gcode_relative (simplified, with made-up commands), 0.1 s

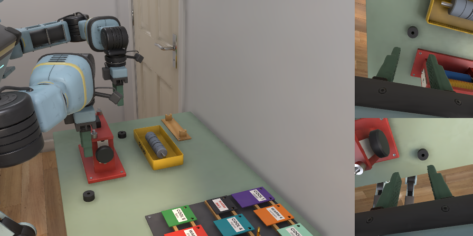R 412 -124 942, 0 0 -100, 26 -96 0, 45. L 476 199 945, 0 0 -100, 27 -96 0, 45. Base. Camera 564 -938 1381, 9 91 -41, 100 -10 0

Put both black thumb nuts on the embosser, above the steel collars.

T1 G91 G1 X-0.8 Y-6.0 Z-17.8
T2 G91 G1 X1.1 Y1.2 Z-18.9
